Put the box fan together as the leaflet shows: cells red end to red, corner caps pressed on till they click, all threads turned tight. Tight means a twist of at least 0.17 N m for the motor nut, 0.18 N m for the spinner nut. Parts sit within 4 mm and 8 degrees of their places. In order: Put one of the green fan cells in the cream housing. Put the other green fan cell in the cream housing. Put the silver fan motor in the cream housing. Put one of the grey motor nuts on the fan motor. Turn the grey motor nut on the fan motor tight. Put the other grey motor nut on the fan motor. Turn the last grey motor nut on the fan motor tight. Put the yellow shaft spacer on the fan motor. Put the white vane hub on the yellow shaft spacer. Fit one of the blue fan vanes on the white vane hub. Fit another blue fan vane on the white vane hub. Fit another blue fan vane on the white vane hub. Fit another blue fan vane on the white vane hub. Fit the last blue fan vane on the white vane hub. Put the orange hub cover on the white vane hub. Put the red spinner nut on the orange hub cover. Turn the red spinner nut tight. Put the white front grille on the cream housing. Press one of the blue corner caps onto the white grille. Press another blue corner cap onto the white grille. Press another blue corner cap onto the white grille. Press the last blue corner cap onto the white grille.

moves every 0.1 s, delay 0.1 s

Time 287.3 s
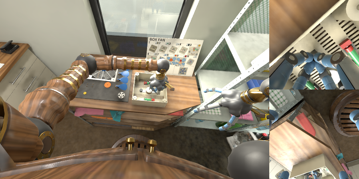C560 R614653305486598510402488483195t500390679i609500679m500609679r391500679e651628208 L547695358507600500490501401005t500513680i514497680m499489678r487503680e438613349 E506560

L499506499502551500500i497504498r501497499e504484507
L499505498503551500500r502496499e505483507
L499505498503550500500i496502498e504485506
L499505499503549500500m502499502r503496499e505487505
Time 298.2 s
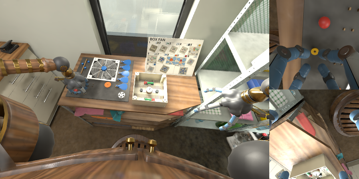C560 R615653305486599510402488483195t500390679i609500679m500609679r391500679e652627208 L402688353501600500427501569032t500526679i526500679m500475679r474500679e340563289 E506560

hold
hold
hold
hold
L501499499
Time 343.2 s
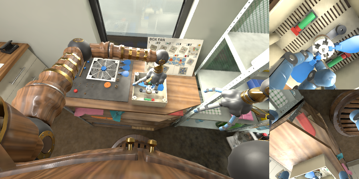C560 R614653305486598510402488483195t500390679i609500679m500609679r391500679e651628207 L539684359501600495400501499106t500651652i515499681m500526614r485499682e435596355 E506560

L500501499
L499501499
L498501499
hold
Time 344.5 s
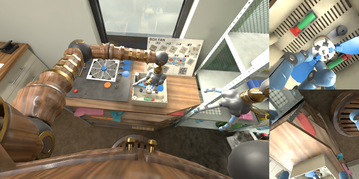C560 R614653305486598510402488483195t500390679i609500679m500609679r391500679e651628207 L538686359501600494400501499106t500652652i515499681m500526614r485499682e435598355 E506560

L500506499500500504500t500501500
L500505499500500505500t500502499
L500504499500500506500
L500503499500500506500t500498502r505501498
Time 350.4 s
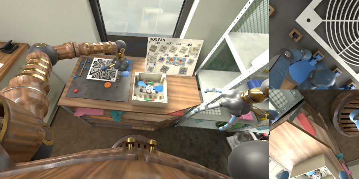C560 R615653305486598510402488483195t500390679i609500679m500609679r391500679e651628207 L471699403491600501401491508106t500651652i521500679m500526614r479500679e397595345 E506560

Li495500500r505500500
Li495500500r505500500
Li495500500r505500500
Li495500499r505500499
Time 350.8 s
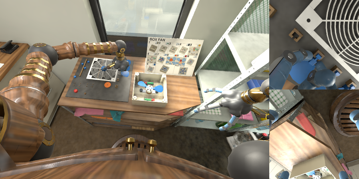C560 R615653305486598510402488483195t500390679i609500679m500609679r391500679e651628207 L471699403491600501401491508106t500651652i518500681m500526614r483500680e397595345 E506560

Li493499498r506500499
Li492499497r507500497
Lr507500497
Li493500497
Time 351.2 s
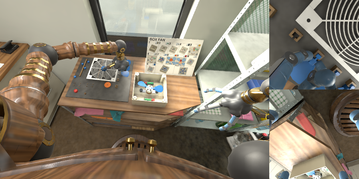C560 R615653305486598510402488483195t500390679i609500679m500609679r391500679e651628207 L471698403491600501401491508106t500651652i517500682m500526614r484500681e397595345 E506560

L499499499
L499492499
L499482499r507500497
L499469499
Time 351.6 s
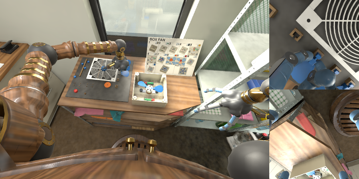C560 R615653305486598510402488483195t500390679i609500679m500609679r391500679e651628207 L471696403491600501401491508106t500651652i516500681m500526614r485501681e396594345 E506560

L500459498500502500500r505499498e494478503
L508456492499511499500e497474505
L516461483498522499500e501476506
L524476476497532500500e506484506
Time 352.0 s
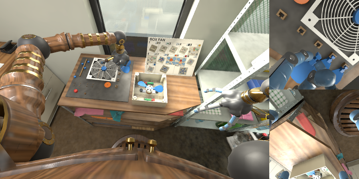C560 R615653305486599510402488483195t500390679i609500679m500609679r391500679e651628207 L474679401492600502402492520106t500651652i516500681m500526614r485500681e393585346 E506560

L529491472497538500500e512493507
L531498470497541499500e514497507
L532499469498541499500e516495508
L531498469498540499500e517495508
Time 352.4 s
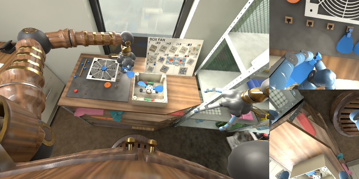C560 R615653305486599510402488483195t500390679i609500679m500609679r391500679e651628207 L487674389494600503431494572106t500651652i516500681m500526614r485500681e397580348 E506560

L531498469498540499500e518496508
L531498470498541499500e519496508
L531498470499541500500e523495509
L530498469499540500500e525494509
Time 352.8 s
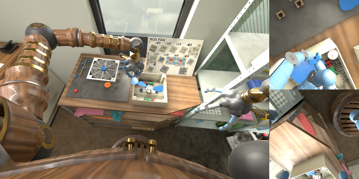C560 R615653305486599510402488483195t500390679i609500679m500609679r391500679e651628207 L502674376496600504487496599106t500651652i516500681m500526614r485500681e405577352 E506560

L530498469499540500500
L531497470500541500500
L530499470500540500500
L527506473500535500500e528499506
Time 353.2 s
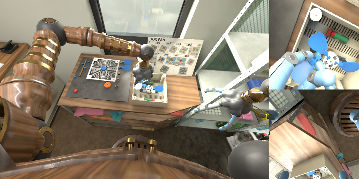C560 R615653305486599510402488483195t500390679i609500679m500609679r391500679e651628207 L516673362498600505549497587106t500651652i516500681m500526614r485500681e416574356 E506560

L522514478500529500500e525505504
L513521486499518499500e515512501
L504524494499507499500e508513500
L499515499e503510499
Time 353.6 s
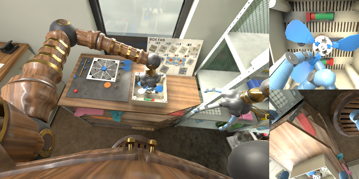C560 R614653305486598510402488483195t500390679i609500679m500609679r391500679e651628207 L525681355499600505578497563106t500651652i516500681m500526614r485500681e426577358 E506560

hold
L498499499
hold
L499500499501500500500
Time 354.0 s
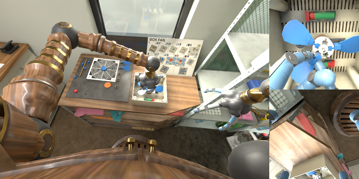C560 R614653305486599510402488483195t500390679i609500679m500609679r391500679e651628207 L525684354500600505578497563106t500651652i516500681m500526614r485500681e427579358 E506560

L499502499504500500500
L499504498506499501500
L499503497504499501500
L499501498502500500500
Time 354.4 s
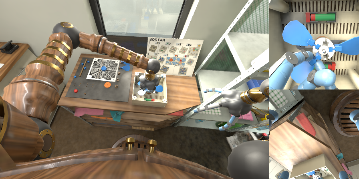C560 R614653305486598510402488483195t500390679i609500679m500609679r391500679e651628207 L525685354499599510577495563106t500651652i516500681m500526614r485500681e428579358 E506560

hold
L498500499
L499501499
hold
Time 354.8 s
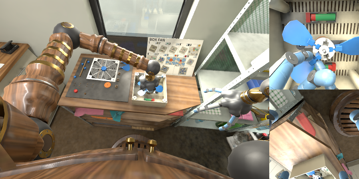C560 R614653305486599510402488483195t500390679i609500679m500609679r391500679e651628207 L525686354499599511577494563106t500651652i516500681m500526614r485500681e428579358 E506560

L499501499
hold
L499501499
hold
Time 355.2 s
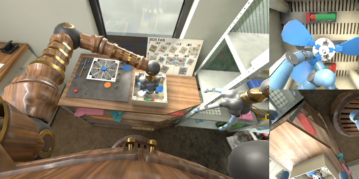C560 R614653305486598510402488483195t500390679i609500679m500609679r391500679e651628207 L525686354499599511577494563106t500651652i516500681m500526614r485500681e428580358 E506560

L499500499
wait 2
L499503499
L499507499500500499500
L498507499501500498500
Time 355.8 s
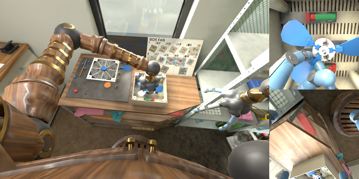C560 R614653305486598510402488483195t500390679i609500679m500609679r391500679e651628207 L525687354499599511577494563106t500651652i516500681m500526614r485500681e429581358 E506560

L498506499502500497500
hold
L499501499
hold
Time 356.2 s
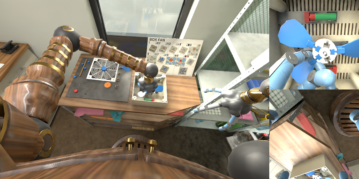C560 R614653305486598510402488483195t500390679i609500679m500609679r391500679e651628207 L525690354502599513577490563106t500651652i516500681m500526614r486500681e427583358 E506560

hold
Li498500499r501500499
Li505500501r495500501
hold
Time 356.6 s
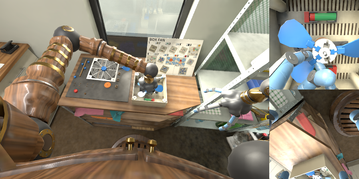C560 R614653305486598510402488483195t500390679i609500679m500609679r391500679e651628207 L525690354502599513577490563106t500651652i516500681m500526614r485500681e427583358 E506560

Li505500501r495500501
Li504500500r495500500
Li504500500r495500500
Li505500500r495500500
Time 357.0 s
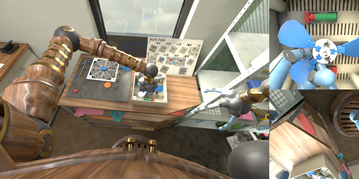C560 R614653305486598510402488483195t500390679i609500679m500609679r391500679e651628207 L525690354502599513577490563106t500651652i522500682m500526614r479500681e427583357 E506560

Li505500500r495500500
hold
Li502500499r498500499
Li500500498r500500498
Li499500498r501500498
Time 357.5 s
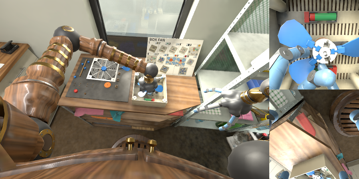C560 R614653305486598510402488483195t500390679i609500679m500609679r391500679e651628207 L525690354502599513577490563106t500651652i527500681m500526614r474500681e427583357 E506560

Li498500498r501500499
L499498499
L499491499
L499481500
L498468501500499500500e497478503
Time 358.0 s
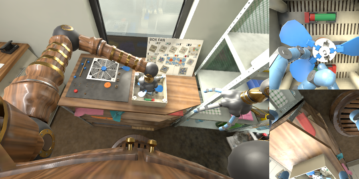C560 R614653305486598510402488483195t500390679i609500679m500609679r391500679e651628207 L525687354502599513577490563106t500651652i525500679m500526614r475500679e427582357 E506560

L495460504500495500500
L485468517499482499500
L474481531498468497500
L468491539497461497500
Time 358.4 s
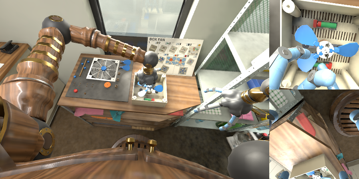C560 R614653305486598510402488483195t500390679i609500679m500609679r391500679e651628208 L520673360501599513563490577106t500651652i525500679m500526614r475500679e421573358 E506560

L467496541497458497500e473507492
L467497541498458498500e478505493
L467496540499458499500e480506493
L468497540500458499500e484505494
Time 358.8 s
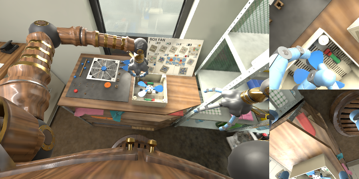C560 R615653305486598510402488483195t500390679i609500679m500609679r391500679e651628207 L506671378498600508503492600106t500651652i525500679m500526614r475500679e409575354 E506560

L467497540500459499500e488505495
L467497541500459499500e489506495
L467496541500458500500e494504497
L467496541501458500500e496502498
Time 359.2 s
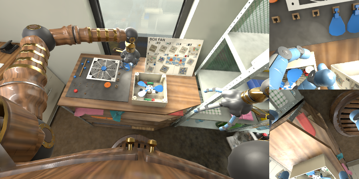C560 R615653305486598510402488483195t500390679i609500679m500609679r391500679e651628207 L491670397495600505441493580106t500651652i525500679m500526614r475500679e402578351 E506560

L468498540501459500500e499504499
L469504538501461501500e505508501
L472512535502464502500e508512501
L480526525502474501500e510517501
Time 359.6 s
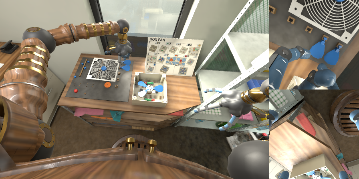C560 R615653305486599510402488483195t500390679i609500679m500609679r391500679e651628207 L477671414493600501405493530106t500651652i525500679m500526614r475500679e401580350 E506560

L488538514502485501500e511521500
L494538505501493501500e512522500
L498530501e509516499
L500516499
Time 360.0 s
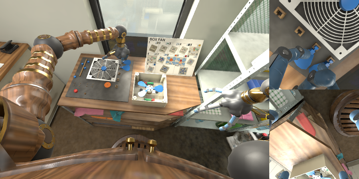C560 R615653305486599510402488483195t500390679i609500679m500609679r391500679e651628207 L472686420491600499401491508106t500651652i525500679m500526614r475500679e405588350 E506560

L500504498
hold
hold
L499509499501500500500
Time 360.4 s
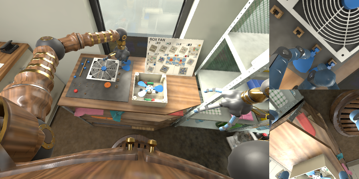C560 R615653305486598510402488483195t500390679i609500679m500609679r391500679e651628207 L473689420491600500401491509106t500651652i525500679m500526614r475500679e406590350 E506560

L499518499
L499519499
L498514499
L499511498
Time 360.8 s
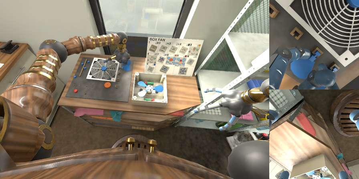C560 R615653305486599510402488483195t500390679i609500679m500609679r391500679e651628207 L472696420491600501401491509106t500651652i525500679m500526614r475500679e407594349 E506560

L499508499
L499504499
hold
hold
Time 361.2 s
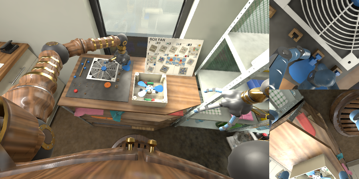C560 R615653305486598510402488483195t500390679i609500679m500609679r391500679e651628207 L472699420491600501401491509106t500651652i525500679m500526614r475500679e408596349 E506560

Li495500500r505500500
hold
Li495500500r505500500
Li495500500r505500500
Li495500500r505500500
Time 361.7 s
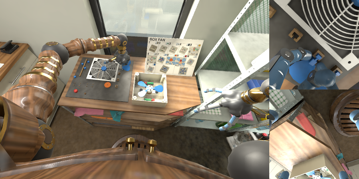C560 R615653305486598510402488483195t500390679i609500679m500609679r391500679e651628207 L472699420491600501401491509106t500651652i520500679m500526614r479500679e408596349 E506560

Li495500500r505500500
Li495500500r505500500
Li495500499r505500499
Li494499499r506500499
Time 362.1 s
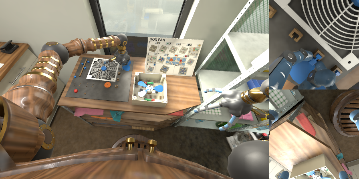C560 R615653305486598510402488483195t500390679i609500679m500609679r391500679e651628207 L472699420491600501401491509106t500651652i517500681m500526614r483500681e408596349 E506560

Li492499498r508500498
Lr507500497
Li493500497
L499500499r507500496
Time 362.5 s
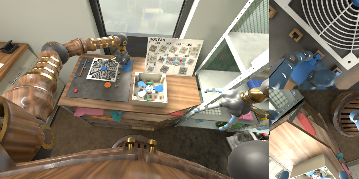C560 R615653305486598510402488483195t500390679i609500679m500609679r391500679e651628207 L472698420491600501401491509106t500651652i517500682m500526614r484500682e408596349 E506560

L499493499
L499483499e497490502
L499470499e495483503
L500460498500498499500r505499498e493480503
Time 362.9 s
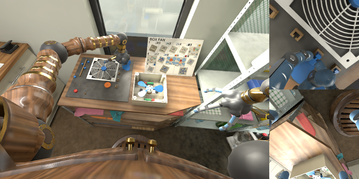C560 R615653305486599510402488483195t500390679i609500679m500609679r391500679e651628207 L472695420491600501401491509106t500651652i516500682m500526614r486501681e407594349 E506560

L509455490500493499500e496480504
L519456481500487499500e498483503
L531471471500479498500e504493503
L541487463499472497500e510504503
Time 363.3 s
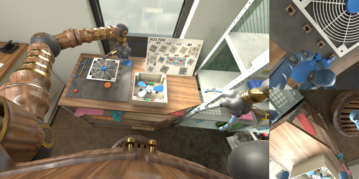C560 R615653305486598510402488483195t500390679i609500679m500609679r391500679e651628207 L477677416492600501400492497106t500651652i516500682m500526614r486500681e403585350 E506560

L545494459499470497500e514510503
L546495458499470497500e516512503
L546495457499469497500e518513503
L544494458498469497500e520513503
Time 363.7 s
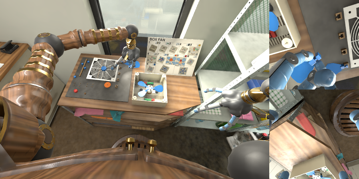C560 R615653305486598510402488483195t500390679i609500679m500609679r391500679e651628207 L497672399496600499411496454106t500651652i516500681m500526614r486500681e407588351 E506560

L545494458498470497500e523513503
L545495459498470497500e525514503
L544496459497471498500e526516502
L541501461497473498500e527517501
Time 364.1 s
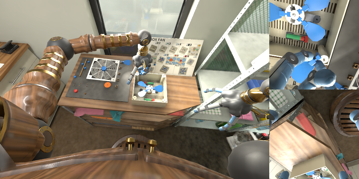C560 R615653305486599510402488483195t500390679i609500679m500609679r391500679e651628207 L517670381501600497443498418106t500651652i516500681m500526614r486500681e417593353 E506560

L532515470498478498500e523520498
L521528480498485499500e517523495
L509531490499493499500e509520494
L502526495500498499500e503515495
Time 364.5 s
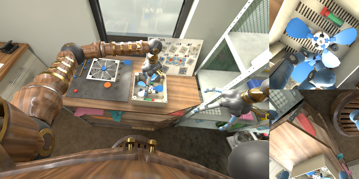C560 R614653305486598510402488483195t500390679i609500679m500609679r391500679e651628207 L532676368504600494474495404106t500651652i516500681m500526614r486500681e426602353 E506560

L499514498
L499503499
hold
hold
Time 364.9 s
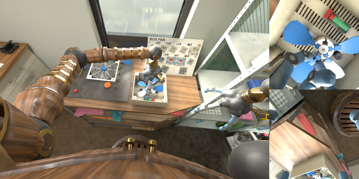C560 R614653305486599510402488483195t500390679i609500679m500609679r391500679e651628207 L533683367505600494475495403106t500651652i516500681m500526614r486500681e428605351 E506560

L498502499501501500500
L498504499
L498503499501501501500
L499501499
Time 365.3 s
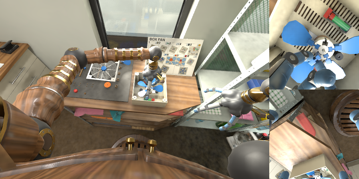C560 R614653305486598510402488483195t500390679i609500679m500609679r391500679e651628207 L533684367505600495474496403106t500651652i516500681m500526614r486500681e427606351 E506560

L499500499
L499501499
hold
L499500499
